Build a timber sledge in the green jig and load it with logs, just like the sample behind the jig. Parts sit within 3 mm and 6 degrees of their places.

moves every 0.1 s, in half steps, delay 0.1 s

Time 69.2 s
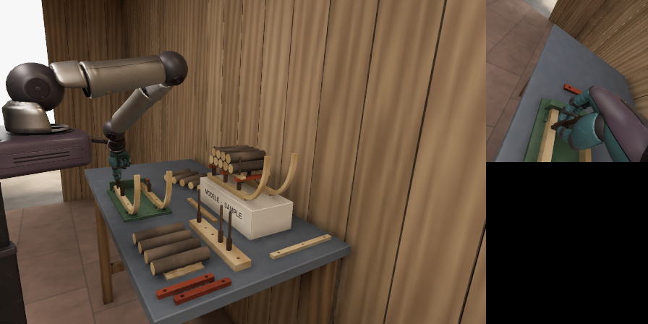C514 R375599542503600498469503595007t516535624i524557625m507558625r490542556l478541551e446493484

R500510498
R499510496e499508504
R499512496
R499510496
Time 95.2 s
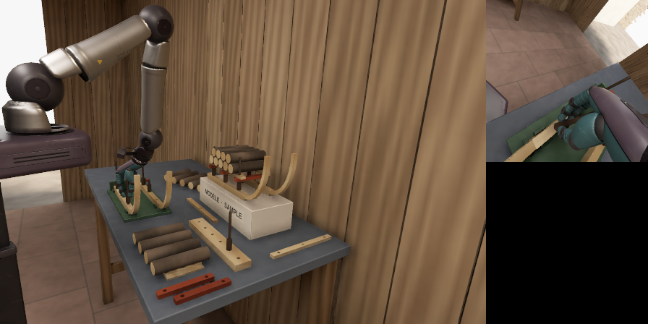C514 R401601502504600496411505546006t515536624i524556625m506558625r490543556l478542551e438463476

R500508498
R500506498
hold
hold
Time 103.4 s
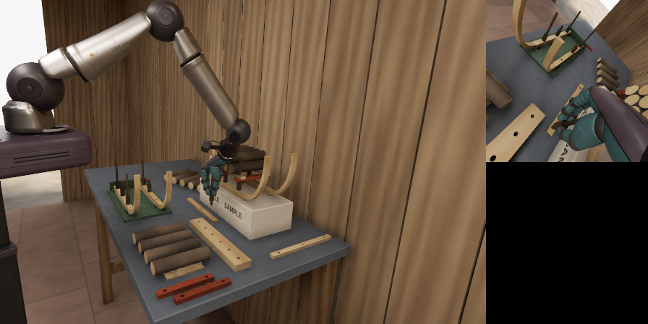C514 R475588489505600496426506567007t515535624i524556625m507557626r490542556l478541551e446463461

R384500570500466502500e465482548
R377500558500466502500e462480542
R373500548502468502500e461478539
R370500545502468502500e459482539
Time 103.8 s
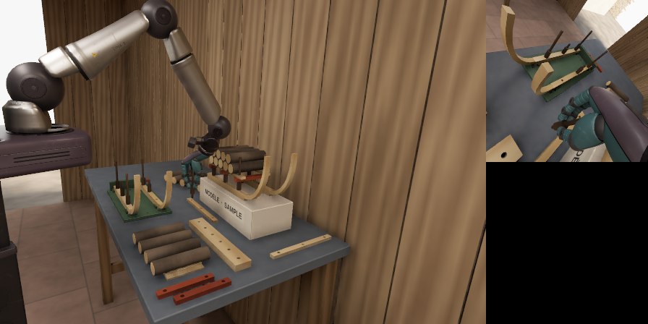C514 R454589502505600498413506550007t515535624i524556625m507557626r490542556l478541551e439459469

R371500547502468502500e459486541
R379506549500470502500
R394514550500472502500e454506564
R417524543500474502500
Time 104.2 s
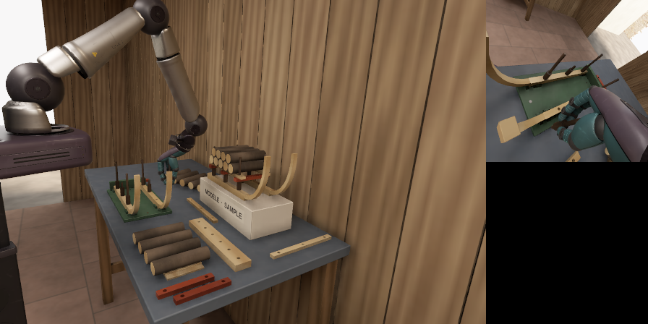C514 R432589511504600500405504532007t516535624i524556625m507557626r490542556l478541551e431458478

R447534531500480502500
R473532516500486502500
hold
hold
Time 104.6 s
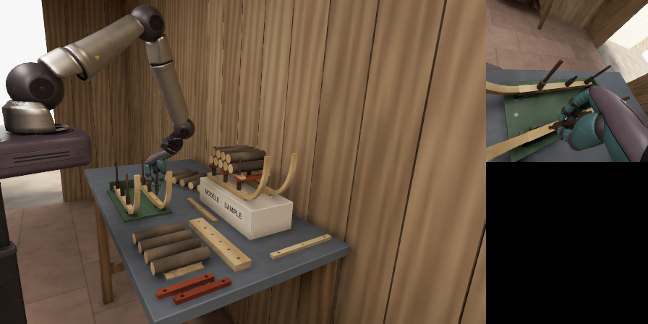C514 R423595517503600500402503521007t516535624i524556625m507557626r490542556l478541551e429462485

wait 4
R502500498
hold
hold
hold
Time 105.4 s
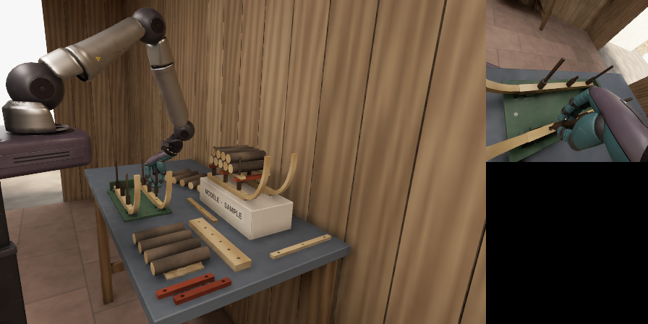C514 R423595517503600500402503520007t516535624i524556625m507557626r490542556l478541551e429463485

R500500498502500498500
R500504498503500495500
R497506496503500495500
R497508496505500495500
R497508496i498493498m499491495
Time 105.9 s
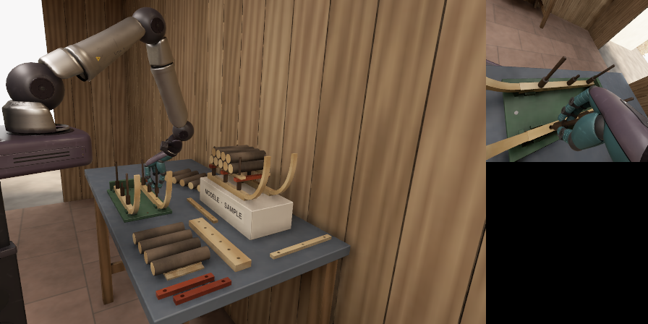C514 R423596517506600501402505520007t516535624i524556625m507557626r490542556l478541551e429462485

R497510496
R500510498
R500510498
R500510498
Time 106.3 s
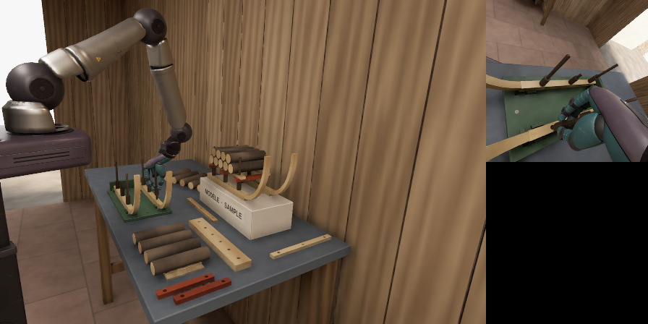C514 R423598517507600503402506520007t516535624i524556626m506557625r490542556l478541551e430464485

R500512498
R500498498
R502496498
hold
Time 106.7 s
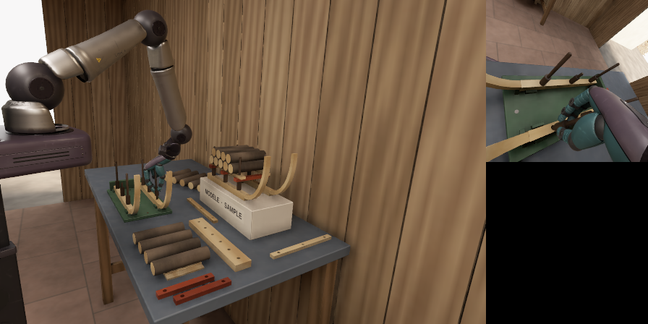C514 R422599517507600503402506520007t516534625i523555626m506556625r490542556l478541551e430464485

hold
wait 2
R500486498
R500476498t501515495m500493497
R500478498
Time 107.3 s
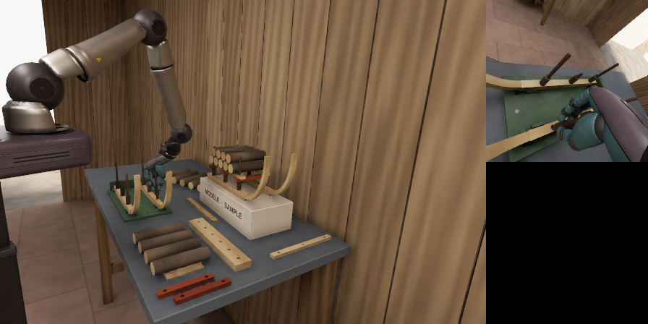C514 R423597517507600503402506520007t516534625i523555626m506556625r490542556l478541551e429462485

hold
hold
hold
hold
R500502498498500502500
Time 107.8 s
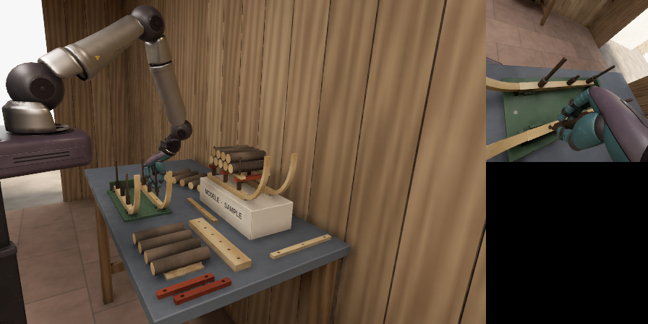C514 R423595517507600503402506520007t516534624i523556626m506556625r490542556l478541551e429461485

R500506498496500503500
R498510500495500505500
R498510500
R500510498496500503500
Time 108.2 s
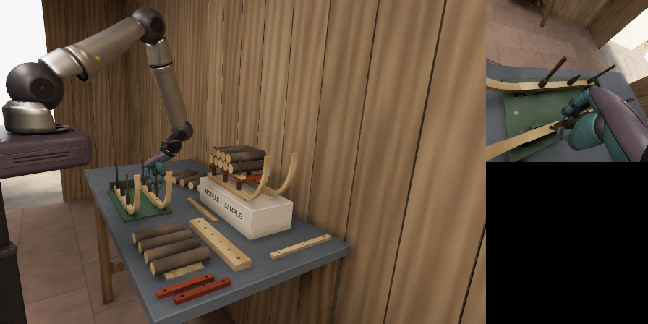C514 R422597517505600501402504520007t516534624i523556626m506556625r490542556l478541551e429463486

R500510498
R500510498t500515495
R500512498
R500512498
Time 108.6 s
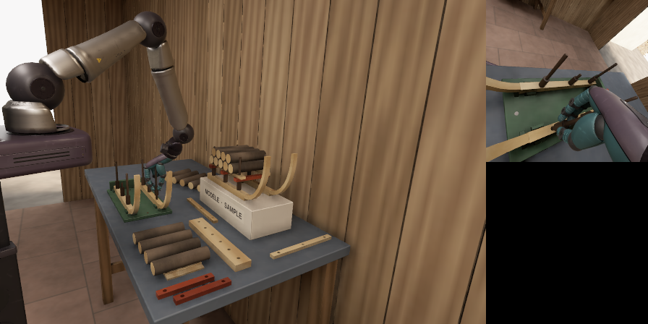C514 R422599517504600499402504520007t516534624i523556626m506557625r490542556l478541551e429465487

R499512496
R500510498
R500510498
R500510498
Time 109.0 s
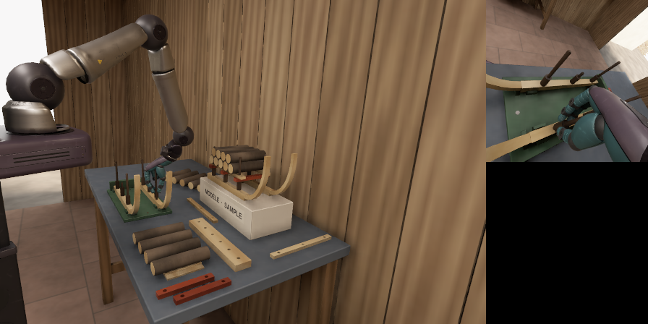C514 R422601517504600499402504520007t516534624i523556626m506557625r490542556l478541551e430467488

R500510498
R500508498
hold
hold
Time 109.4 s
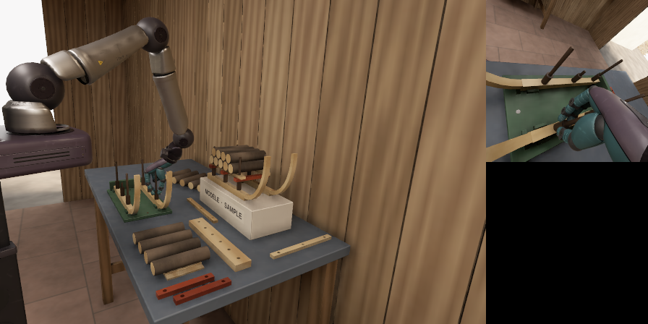C514 R422603517504600499402504520007t516534624i523556626m506557625r490542556l478541551e431468488

Rt499511496i499495498m500495498
R502498498t500504499i500498500m500498500
R502496498t500499500i500501500m500501500
R500492498t500497500i500503500m500503500
R500482498t500495500i500505500m500505500
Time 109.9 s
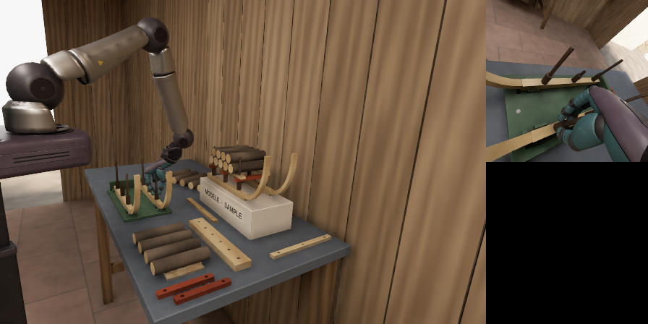C514 R422602517504600499402504520010t516532625i524557626m506558625r490542556l478541551e431468488

R500468498t500484500i500520500m500516500r500500503l500499502
R500442498t500487500i500517500m500516500r500499504l501498505e485456478
R500414498m500511500r500500505l500499504
R499392496500502502500r500500504
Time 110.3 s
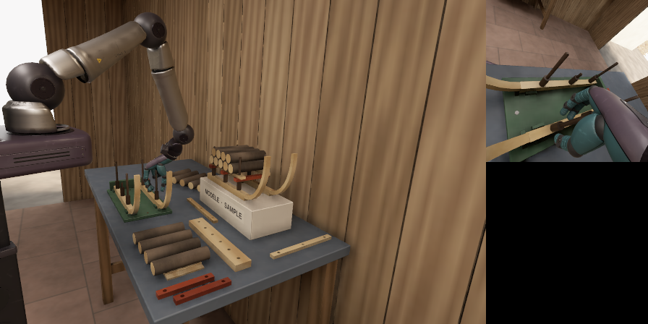C514 R422596517504600500402504520040t515519625i524574626m506574625r490542560l479540555e428461485

R501384494500504500500t499500500r500500503l500500502
R506392480500508500500
R515406464500510500500t500501500r500500502
R527426442500514502500l500500502e483446438
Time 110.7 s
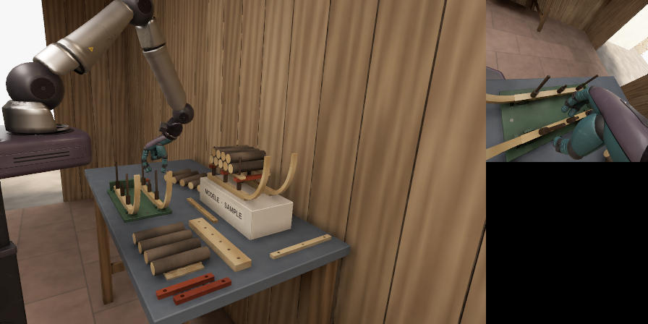C514 R423576515504600500403504523043t515518625i524576626m506575625r490542563l478540557e419446477

R539444419500516502500e495456434
R549464398500518502500r500499501e505468436
R554478385500518502500l501500501e510478441
R557492380498520502500r500499501e520488447
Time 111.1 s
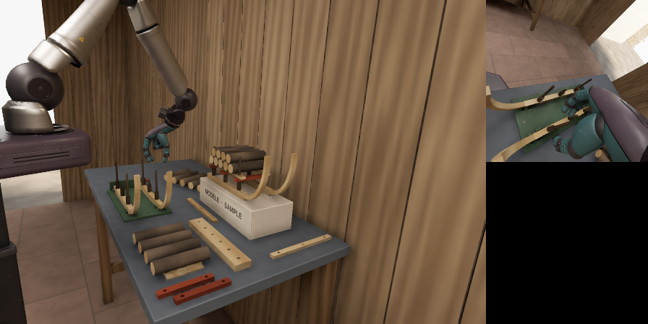C514 R430566501503600500406503533042t515518625i524576626m506575625r490541565l478540559e419439465

R557502378498520502500r500499501l501499501e527496450
R557510376498518500500e534502454
R555514377500518500500
R555516379500518500500
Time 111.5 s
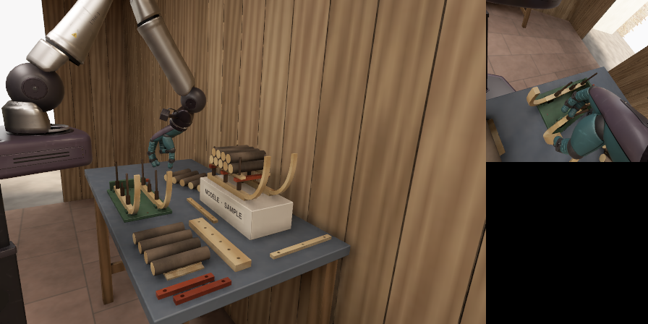C514 R440567479502600500410502544042t515518625i524576626m506575625r490540566l479539560e425439456

R557516378500520500500
R557516378500520500500
R557516376500520502500
R557516376500520500500e546528446
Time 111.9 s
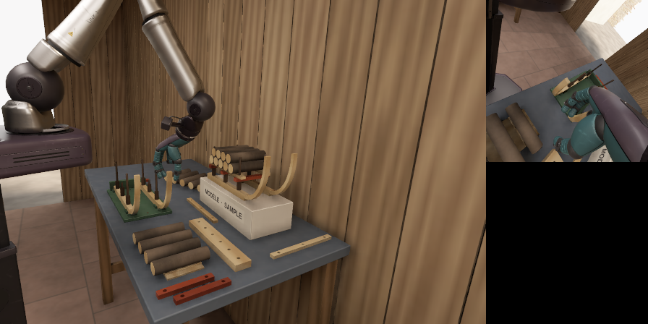C514 R451570458502600500416501555042t515518625i524576626m506575625r490540566l479539560e432443448

R557516378498518500500e545532442
R555518379498518500500
R555520379500520500500
R553524379500520500500
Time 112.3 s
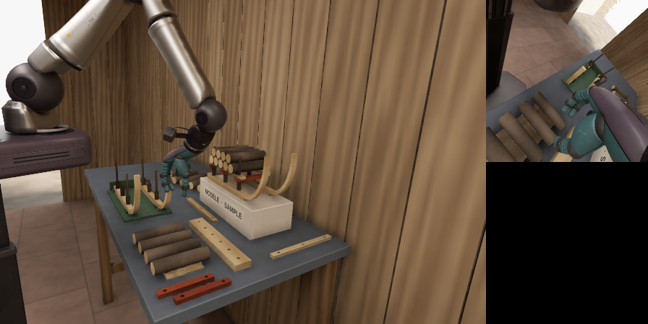C514 R461573436501600500423501564042t515518625i524576626m506575625r490540566l479539560e441449438

R553528381500520500500
R554536383500518500500
R552544385500518500500e545568428
R550556392500520500500e542578424
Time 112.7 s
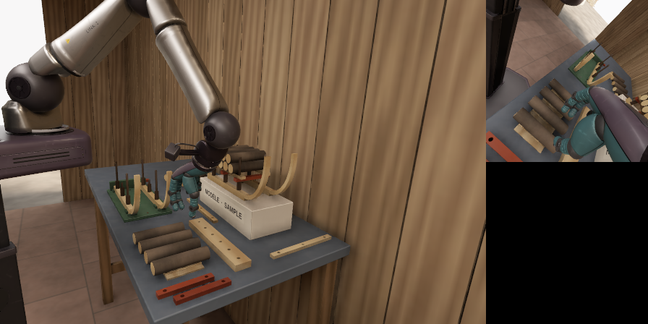C514 R471579414500600500432500573042t515518625i524576626m506575625r490540566l479539560e449460426

R545566401500520500500e538584425
R535580420500518500500
R527584440500516498500
R515576464500512498500
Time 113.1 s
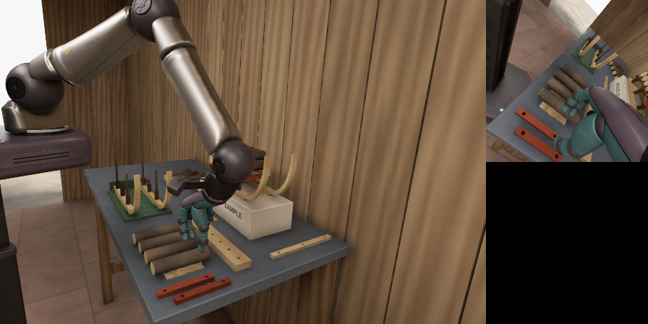C514 R479591397499600501441499580042t515518625i524576626m506575625r490540566l479539560e456476414

R507560482500510498500
R501536494
hold
hold
